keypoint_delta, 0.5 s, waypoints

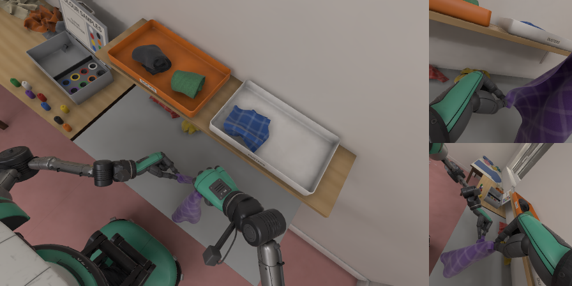R 31 591 125, -14 98 17, -64 -22 73, 0, tips 14 39 125, 17 53 126, 7 45 63, -10 43 56, -22 41 51. L -48 770 213, 75 58 -31, -44 10 -89, 0, tips 16 -40 125, 17 -52 126, 7 -45 62, -10 -43 56, -22 -42 51. Base. Camera 978, 10 91 40, 99 -11 0

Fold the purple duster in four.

R507525501508501492507501503t504531485i506469483m500500500r500500500l500500500 L484459526459537496466535492t503469484i507530483m500500500r500500500l500500500 B500500500
